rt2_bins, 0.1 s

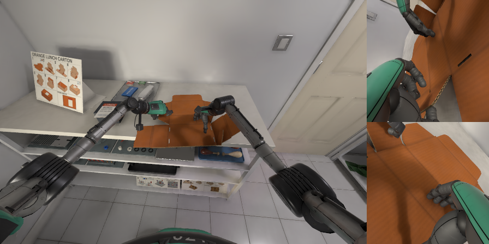R 591 -56 920, -8 7 -99, 90 44 -5, 90, tips 15 -5 124, 22 99 126, 4 100 125, -12 100 122, -28 98 105. L 633 149 928, 48 -4 -88, -26 95 -18, 21, tips 17 -22 106, 17 -72 108, 6 -44 74, -10 -40 66, -21 -39 60. Base. Head 3 43. Camera 91 5 1426, 71 4 -70, 6 -100 0

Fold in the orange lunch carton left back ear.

0 128 128 128 128 128 128 12 128 128 128 128 128 128 128 128 128 128 128 128 128 128 128 129 121 133 131 128 129 200 128 128 128 128 128 128 128 128 128 128 128 128 128 128 128 128 128 128 128 128
